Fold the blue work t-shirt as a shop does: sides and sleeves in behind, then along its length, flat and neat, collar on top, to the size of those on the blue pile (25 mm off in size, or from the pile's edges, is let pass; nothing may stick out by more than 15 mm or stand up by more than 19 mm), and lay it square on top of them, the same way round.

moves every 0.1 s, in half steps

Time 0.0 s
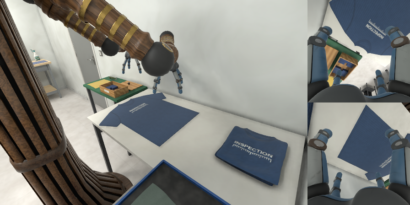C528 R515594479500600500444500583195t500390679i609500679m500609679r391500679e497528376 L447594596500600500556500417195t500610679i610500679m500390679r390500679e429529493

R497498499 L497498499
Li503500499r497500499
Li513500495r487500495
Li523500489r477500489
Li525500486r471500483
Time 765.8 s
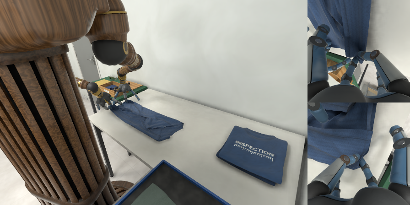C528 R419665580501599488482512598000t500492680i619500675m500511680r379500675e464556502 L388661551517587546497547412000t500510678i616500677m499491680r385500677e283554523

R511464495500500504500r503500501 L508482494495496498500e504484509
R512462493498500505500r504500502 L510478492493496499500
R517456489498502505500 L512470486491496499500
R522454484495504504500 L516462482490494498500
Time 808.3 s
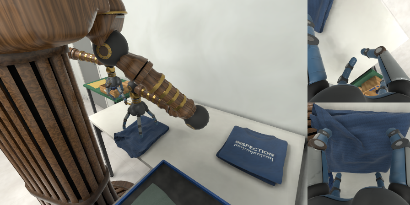C528 R463654462500600500599500510195t500390679i615500677m500609679r385500677e537598391 L413630530500600500424500436026t500523679i646500658m500477679r356500660e313531543

Ri529500482r472500483
Ri520500487r483500489
Ri513500490r488500491
Rr493500494
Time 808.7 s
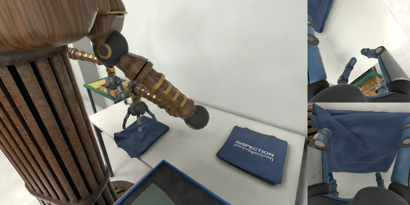C528 R463654462500600500599500510195t500390679i643500660m500609679r359500662e537598391 L413630530500600500424500436026t500523679i646500658m500477679r356500660e313531543

hold
Rt500503500m500498500 Lt500503500m500498500
R499494503500498500500t500509500m500492500e507492517 L492500497502500499500t500508500m500492500e493494499
R498488510501494497500t500512500m500489500e516486532 L484502498503498497500t500513500m500487500e482496494
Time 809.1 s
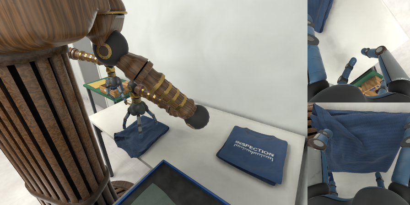C528 R463653463500600500599500511193t500393679i646500658m500606679r354500658e537597392 L412630530501600500424501436030t500525679i646500658m500475679r356500660e313530542

R499484513501490497500t500511500m500489500e519480544 L478504498504498494500t500516500m500483500
R498480516501488497500t500508500m500489500e521476550 L473506498506496493500t500515500m500484500
R497478519500486496500t500506500m500489500e525468561 L471506497506496493500
R500478520500486496500t500505500m500489500e527460569 L467506499508496492500
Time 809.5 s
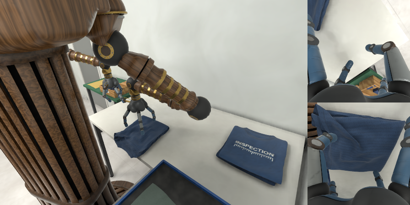C528 R463649466503600501598497520166t500406679i646500657m500592679r354500657e542591403 L407632530505600504425506434066t500543679i646500658m500458679r356500660e305531540

R499480524502484495500t500506500m500489500e521464565 L464508498508496492500
R500480526502482495500t500507500m500489500e517462567 L464508498508496492500
R501480528501482493500t500508500m500489500e519452572 L462508498508496492500
R499484529503482492500t500508500m500489500e513458566 L462510498507496491500
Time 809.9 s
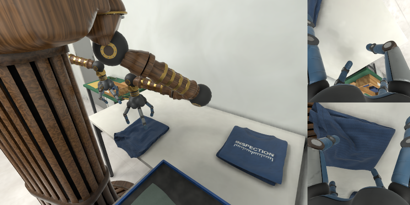C528 R463645473508600502594492532145t500414679i646500657m500579679r354500657e547582418 L400634530510599510428515432070t500545679i646500658m500455679r356500660e294532535

R498488531504480494500t500508500m500489500 L464508498509496490500
R498490531504478494500t500508500m500489500 L464508496510496492500
R499492533506478493500t500508500m500488500 L466508497508496492500
R499492533506480493500t500508500m500488500 L467508499508496492500
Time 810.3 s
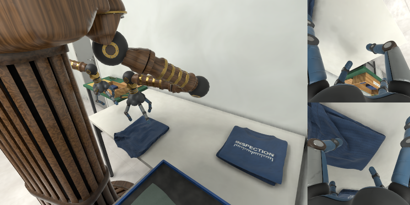C528 R463643480512599507587486547122t500424679i646500657m500566679r354500657e547577428 L392636531517597516431524431070t500545679i646500658m500455679r356500660e282535528

R499494533506480493500t500508500m500488500 L471506499508496494500
R500494532508480492500t500511500m500487500 L473506498507496495500
R500494532510480494500t500512500m500487500e503472533 L479506496505496496500
R500496532508480494500t500512500m500494500 L483504496503498497500e480502484
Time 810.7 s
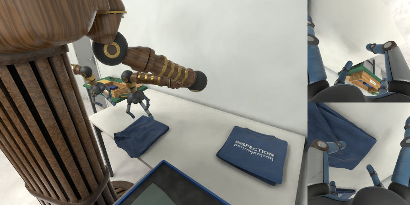C528 R463642487516598513579480557099t500434679i646500657m500553679r354500657e547572436 L387637531520596521434529431070t500545679i646500658m500455679r356500660e274538521

R500496530508480494500t500513500m500494500 L490502498e491498493
R499496529509482496500t500513500 L497498499502500499500e499500498
R499498524507484497500t500502499m500497499 Le503500501
R500498522507486497500t500506498i497500503m500488497r503500502
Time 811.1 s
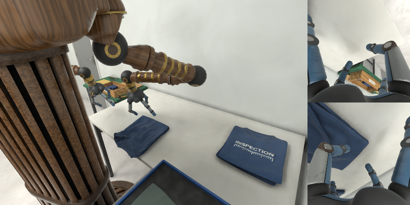C528 R463641495517596522568472568076t500451679i646500657m500546679r354500657e548567441 L385638531521595523435531431070t500545679i646500658m500455679r356500660e272537520

R499498518508488499500t500503500i501500500m500499500r499500500
R500500515506490500500
Rt500503501i501500499r498500499
hold
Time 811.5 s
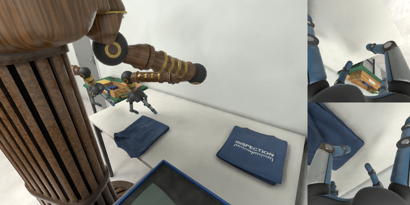C528 R463641499517595527563469571070t500453679i646500658m500543679r354500657e548566442 L385638531521595523435531431070t500545679i646500658m500455679r356500660e272537520

R501498497i502500498m500501500
hold
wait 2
L501500497
R501500497
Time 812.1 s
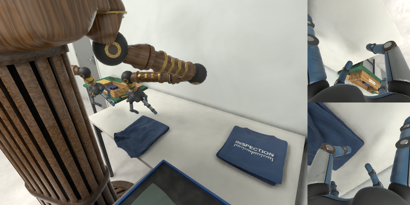C528 R463641499516595527563469571070t500455679i644500659m500545679r354500657e548566442 L385638531521595523435531431070t500545679i646500658m500455679r356500660e272537520

hold
hold
hold
B497501498
B490503491
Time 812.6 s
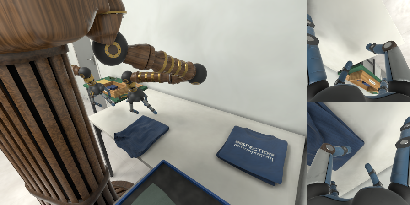C528 R463642499516595527563469571070t500455679i644500659m500545679r354500657e548566441 L385638531521595523435531431070t500545679i646500658m500455679r356500660e272538520

B479506481
B468510471
B458514463
B451517457
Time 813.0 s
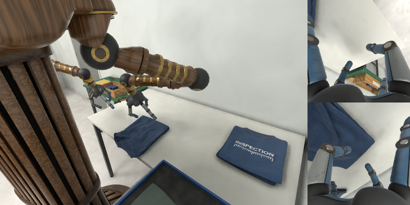C528 R464641482518595525569469566070t500455679i644500659m500545679r354500657e543566417 L389638520523595521429531436070t500545679i646500658m500455679r356500660e274538519

B445519451
B441520447
R501500502 B439521445
B440521445
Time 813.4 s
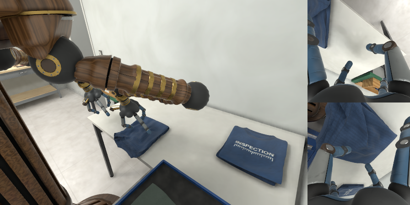C528 R459641448522595522578469554070t500455679i644500659m500545679r354500657e527566373 L391638498526595517420531448070t500545679i646500658m500455679r356500660e278538515

B442521447
L500500500 B446519451
B452516457
B460513464
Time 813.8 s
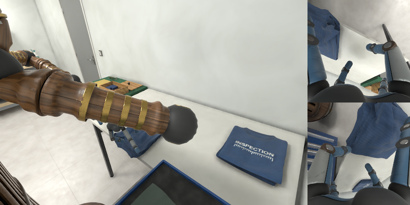C528 R450641418525595519586469541070t500455679i644500659m500545679r354500657e506565333 L390638478528595513413531461070t500545679i646500658m500455679r356500660e281538512

B469510472
B479507481
B491503491
hold
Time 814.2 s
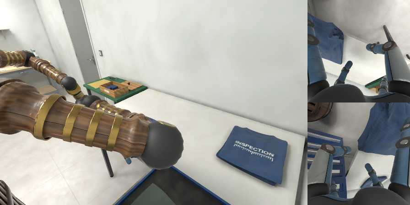C528 R445641407527595517588469536070t500455679i644500659m500545679r354500657e496565318 L389638470529595511411531466070t500545679i646500658m500455679r356500660e283538510

hold
hold
hold
hold
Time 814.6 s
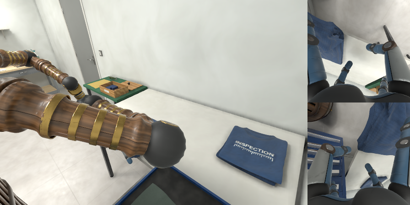C528 R446642407526595517588469536070t500455679i644500659m500545679r354500657e497565319 L390638470529595511411531466070t500545679i646500658m500455679r356500660e283538510

hold
hold
hold
hold
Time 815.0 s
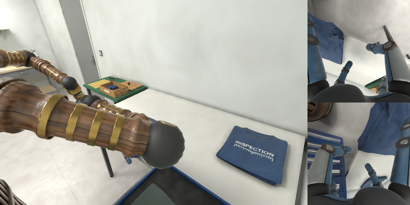C528 R445641407526595517588469536070t500455679i644500659m500545679r354500657e496565319 L389638470529595511411531466070t500545679i646500658m500455679r356500660e283538510

R497510499503496497500
R496520500503494492500
R496526502504492490500
R498532501507490486500
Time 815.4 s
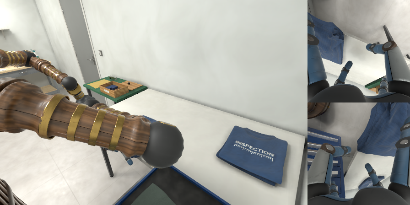C528 R445645408530593520585464539070t500455679i644500659m500545679r354500657e496567320 L389638470529595511411531466070t500545679i646500658m500455679r356500660e283538510

R499538503509488485500
R498540505509488485500e496506517
R498542505509488485500e495506519
R500542504509488485500e492512516
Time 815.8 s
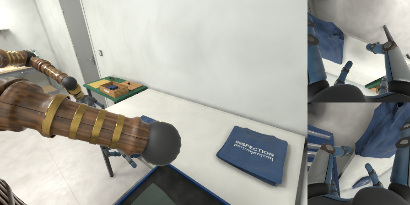C528 R445654410539588529576452544070t500455679i644500659m500545679r354500657e495569323 L389638470529595511411531466070t500545679i646500658m500455679r356500660e283538510

R500542506509490485500e495514513
R504540505511490485500
R505538507512490486500
R506536508510492487500
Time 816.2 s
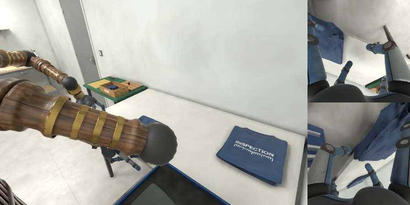C528 R446663412546580538567441545070t500455679i644500659m500545679r354500657e493572326 L389638470529595511411531466070t500545679i646500658m500455679r356500660e283538510

R508534510509492490500
R508530510509492490500e494508511
R509526507509494490500e494508511
R508522508508496492500e493510509
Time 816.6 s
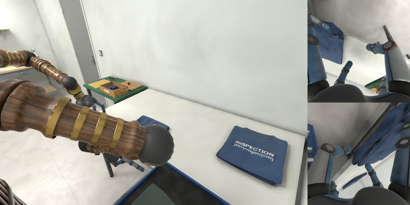C528 R449670415550574545559433544070t500455679i644500659m500545679r354500657e491575328 L389638470529595511411531466070t500545679i646500658m500455679r356500660e283538510

R508518508506496493500
R509514505
R504508500
R501502497502500499500
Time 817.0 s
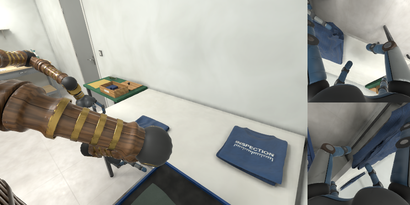C528 R450673416551571548556430544070t500455679i644500659m500545679r354500657e490577329 L389638470529595511411531466070t500545679i646500658m500455679r356500660e283538510

hold
R499498498
R500498500
R504498505503500497500
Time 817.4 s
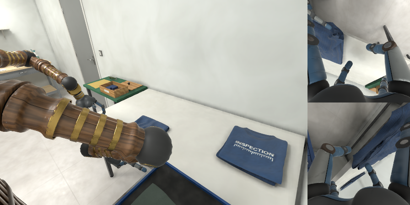C528 R450673416552570549556429543070t500455679i644500659m500545679r354500657e490577329 L389638470529595511411531466070t500545679i646500658m500455679r356500660e283538510

R510498509506500493500
R515500509505498491500
R515500511507498491500
R515498511507500491500
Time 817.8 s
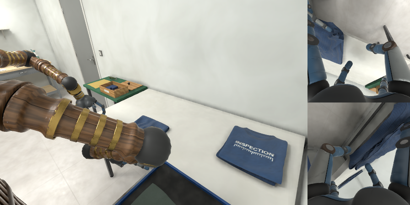C528 R453673419555565552551424541070t500455679i644500659m500545679r354500657e489578330 L389638470529595511411531466070t500545679i646500658m500455679r356500660e283538510

R513498510505500491500e498500512
hold
hold
R499500498502500499500
